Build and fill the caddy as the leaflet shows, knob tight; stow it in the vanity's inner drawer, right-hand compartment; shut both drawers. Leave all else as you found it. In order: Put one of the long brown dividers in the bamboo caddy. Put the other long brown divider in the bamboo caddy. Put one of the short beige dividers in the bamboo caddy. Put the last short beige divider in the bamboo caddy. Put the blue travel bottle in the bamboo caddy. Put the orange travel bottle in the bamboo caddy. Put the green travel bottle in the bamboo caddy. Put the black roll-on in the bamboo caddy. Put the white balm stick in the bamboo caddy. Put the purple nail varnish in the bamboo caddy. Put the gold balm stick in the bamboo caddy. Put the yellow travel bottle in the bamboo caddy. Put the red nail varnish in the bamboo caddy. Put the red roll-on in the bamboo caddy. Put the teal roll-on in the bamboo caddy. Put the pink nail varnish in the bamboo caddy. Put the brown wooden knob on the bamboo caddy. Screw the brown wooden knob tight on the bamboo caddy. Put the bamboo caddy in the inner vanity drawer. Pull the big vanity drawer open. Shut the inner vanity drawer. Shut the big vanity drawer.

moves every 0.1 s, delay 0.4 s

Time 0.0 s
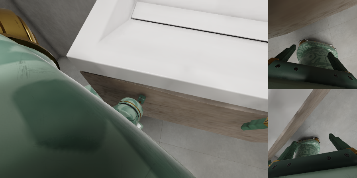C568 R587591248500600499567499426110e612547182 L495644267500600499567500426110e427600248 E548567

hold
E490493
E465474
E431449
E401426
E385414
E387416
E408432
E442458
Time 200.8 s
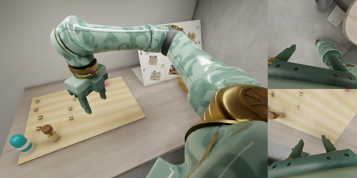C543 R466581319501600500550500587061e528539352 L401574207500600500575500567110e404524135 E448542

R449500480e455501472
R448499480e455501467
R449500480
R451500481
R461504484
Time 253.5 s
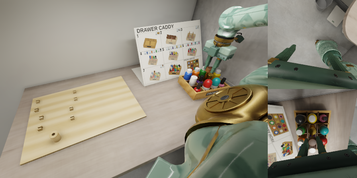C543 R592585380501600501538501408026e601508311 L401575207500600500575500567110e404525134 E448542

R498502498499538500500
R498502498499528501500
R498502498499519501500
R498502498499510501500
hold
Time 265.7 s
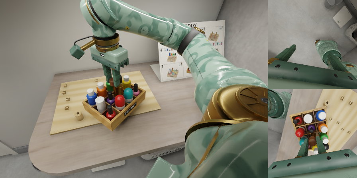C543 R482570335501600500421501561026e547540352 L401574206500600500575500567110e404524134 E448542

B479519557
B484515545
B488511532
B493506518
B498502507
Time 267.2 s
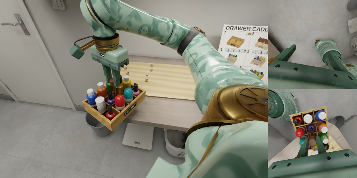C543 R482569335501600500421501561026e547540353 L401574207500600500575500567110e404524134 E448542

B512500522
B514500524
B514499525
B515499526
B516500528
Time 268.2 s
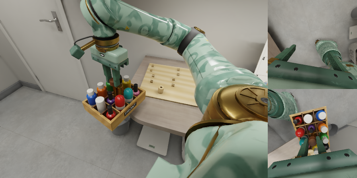C543 R482569335501600500421501561026e546540352 L401574206500600500575500567110e403524134 E448542

B522500538
B523500540
B523500542
B524499543
B524499543
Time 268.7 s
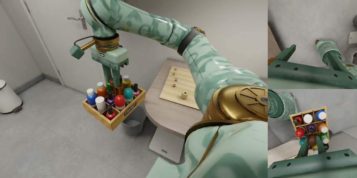C543 R482570335501600500421501561026e547540352 L401574207500600500575500567110e404524134 E448542

B525500545
B526500546
B527500547
B527500547
B528500549
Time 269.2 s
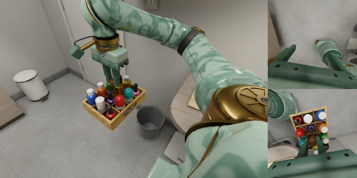C543 R482569335501600500421501561026e546540353 L401574207500600500575500567110e404524134 E448542

B528500549
B528499550
B528499551
B529500552
B530500552
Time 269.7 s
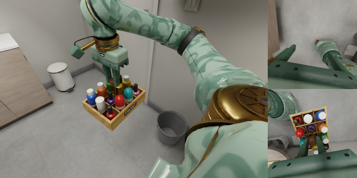C543 R482569335501600500421501561026e547540353 L401574207500600500575500567110e404524134 E448542

B530500553
B530500553
B530500552
B530500553
B530500554
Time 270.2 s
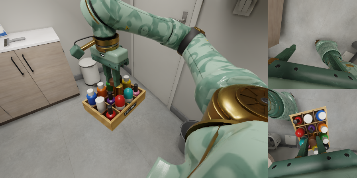C543 R482569335501600500421501561026e547540353 L401574207500600500575500567110e404524134 E448542

B531500554
B530500554
B530500554
B531500554
B530500553
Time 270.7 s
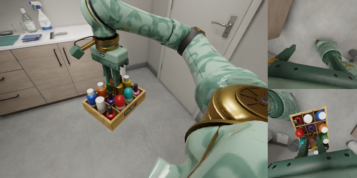C543 R482569335501600500421501561026e547540353 L401574207500600500575500567110e404524134 E448542

B530500553
B530500553
B530500552
B529499552
B529499551
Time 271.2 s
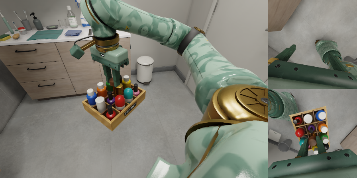C543 R482570335501600500421501561026e547540352 L401574207500600500575500567110e404524134 E448542

B529500550
B528500550
B527500549
B527500548
B527500547
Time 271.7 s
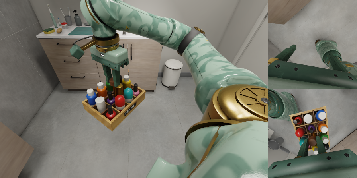C543 R482569335501600500421501561026e547540353 L401574207500600500575500567110e404524134 E448542

B526500546
B525500545
B525500544
B524499542
B523499541
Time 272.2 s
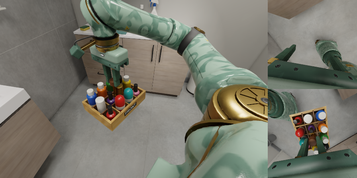C543 R482569335501600500421501561026e546540353 L401574207500600500575500567110e404525134 E448542

B522500540
B522500538
B521499537
B520499535
B519500534
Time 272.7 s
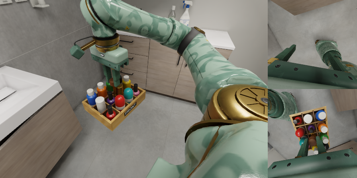C543 R482570335501600500421501561026e547540352 L401574207500600500575500567110e404524134 E448542

B518500532
B517500531
B517500529
B516499527
B514499525
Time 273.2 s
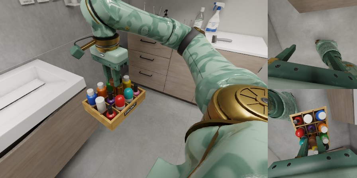C543 R482570335501600500421501561026e547540352 L401574206500600500575500567110e404524134 E448542

B513500524
B512500522
B511499520
B510499518
B510500516
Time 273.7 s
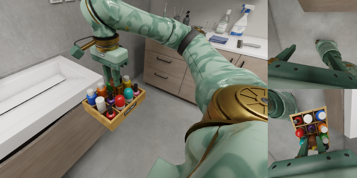C543 R482570335501600500421501561026e547540352 L401574207500600500575500567110e404524134 E448542

B508500514
B507500512
B506500510
B505500508
B503500506
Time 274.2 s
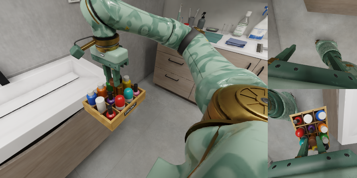C543 R482569335501600500421501561026e546540353 L401574207500600500575500567110e404524134 E448542

B502500504
hold
hold
hold
hold
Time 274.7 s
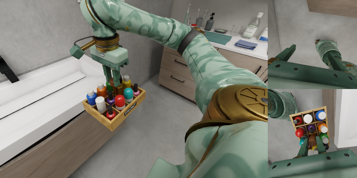C543 R482570335501600500421501561026e547540353 L401574207500600500575500567110e404524134 E448542

E510501
E533505
E566510
E599516
E622519
E631521
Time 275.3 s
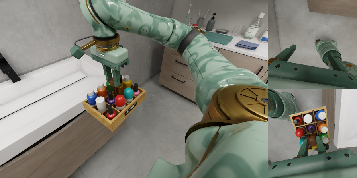C543 R483569335501600500421501562026e548540352 L401574207500600500575500566110e403524135 E449542

E625519
E604516
E571511
hold
hold
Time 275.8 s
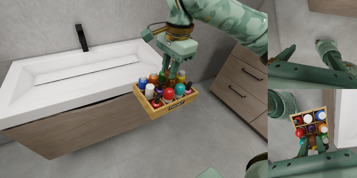C547 R536568331501600499461501592026e601539315 L403573259500600500598500521110e370523195 E478547

hold
hold
hold
hold
R500497499 L501500500501501500490
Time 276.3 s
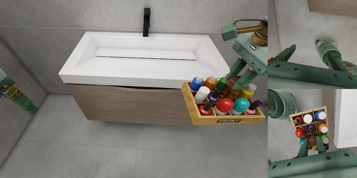C551 R571567311501600499498501600026e626538272 L420572294500600500599500484110e366522247 E500550

R503503500 L507506503502503502500
R506511502500501500500e504504494 L514512508505507504500
R510520505500502499500e505503492 L522519514508511505500
R513527506500503499500e505508491 L528524517509513506500
R514530507500503499500e505514491 L531526518510514507500
R515531507499503499500e503516492 L532526519511515507500
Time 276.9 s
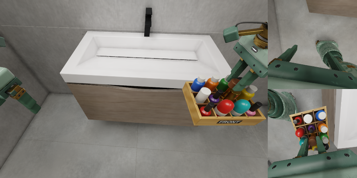C551 R572569311500600500499500600026e626539271 L423574296498600502598503480100e367521249 E500550

R514529506499502499500e502514493 L532525519511515507500
R513527506500502499500e502513493 L532525519511515507500
R511522505500502499500e501509496 L533525519511515507500
R508513503500502499500 L533525519511515506500
R504504500 L532525519511515506500
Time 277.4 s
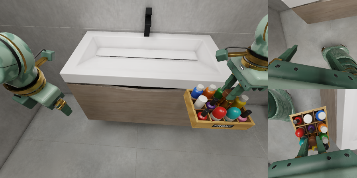C551 R579586316501600500504500600026e628546266 L438587306487597521588521458100e377517269 E500550

L532525519511515507500
L533525519511515507500
L533524519511515507500
L533524519511515507500
L534525519511515507500
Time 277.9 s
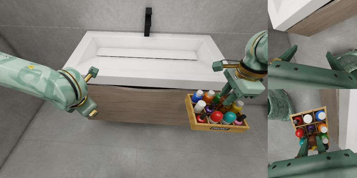C551 R583596318502600500506500600026e629550264 L456601317482589543570542442100e397521291 E500550

L534524519511515507500
L534525518511515507500
L534524518511515507500
L534524518511515508500e527534500
L534523518511515508500e521540496
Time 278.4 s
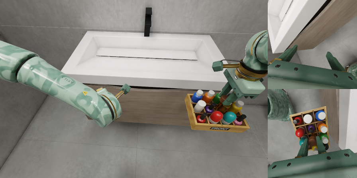C551 R583596318502600500506500600026e629550264 L474616328485576563545562436100e420534303 E500550

L534524518511515507500e519540493
L533523518510515507500e519537491
L532522517510514507500e519534489
L527518513509512505500e516528490
L519513509507509504500e510520491
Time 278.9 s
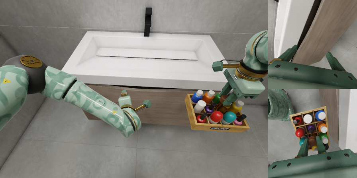C551 R583596318502600500506500600026e629550264 L493629338494561579517579441100e436552304 E500550

L509506505504505502500e504511495
hold
L499499500500501500500
hold
hold
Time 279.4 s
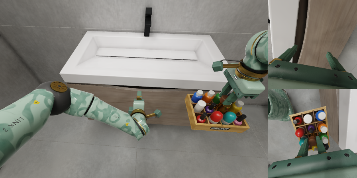C551 R583596318502600500506500600026e629550264 L507640346505549587497587451100e446568299 E500550

L499499499
hold
R499496499 L499499499
R498495499 L498499498
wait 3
L501504506503500500510e502510495
